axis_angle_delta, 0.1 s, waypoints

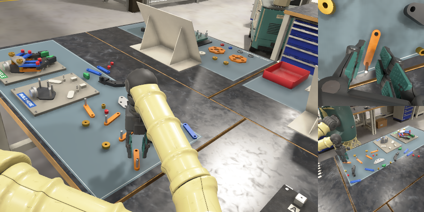R 452 -471 51, -1 0 -100, 37 -93 0, 32. Base. Camera -188 -677 648, 82 19 -54, 28 -95 9

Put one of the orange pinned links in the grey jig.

position: -0.1 -0.1 -2.3; rotation: -0.29 -0.06 -0.95 0.6
base: 0.0 0.0 0.0
